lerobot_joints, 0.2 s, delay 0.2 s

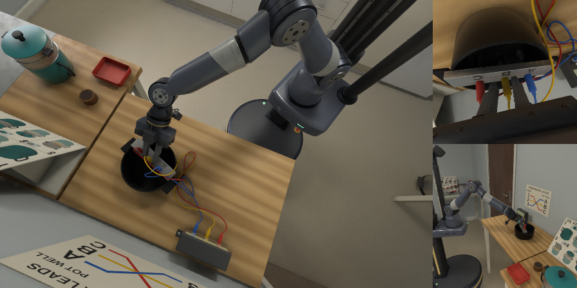R joints 30 54 62 48 43 -78, 698 -235 118, 66 21 -72, -31 95 0, 26. Torso joints 498. Base. Camera 696 -11 751, -27 -14 -95, -67 74 7
{"j1.pos": 29.9, "j2.pos": 53.7, "j3.pos": 61.9, "j4.pos": 48.4, "j5.pos": 42.9, "j6.pos": -78.3, "grip.pos": 23, "t1.pos": 497.7, "forward.pos": 0.0, "left.pos": 0.0, "turn_left.pos": 0.0}

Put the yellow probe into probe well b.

{"j1.pos": 30.6, "j2.pos": 52.0, "j3.pos": 63.1, "j4.pos": 48.2, "j5.pos": 43.6, "j6.pos": -78.4, "grip.pos": 23, "t1.pos": 497.7, "forward.pos": 0.1, "left.pos": 0.0, "turn_left.pos": 0.0}
